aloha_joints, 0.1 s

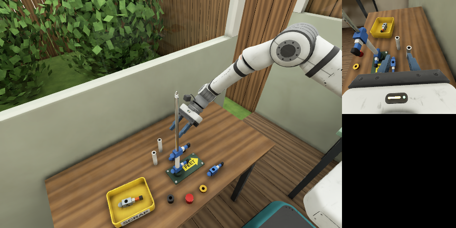R joints -16 64 81 75 56 44, 641 353 136, -7 82 -57, 100 8 -1, 46. Torso joints 529. Camera 174 643 751, 64 -37 -68, -52 -85 -3
[-0.280, 1.109, 1.412, 1.318, 0.981, 0.770, 0.42, 0.529]

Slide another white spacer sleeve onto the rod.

[-0.293, 1.191, 1.255, 1.286, 0.988, 0.855, 0.42, 0.529]
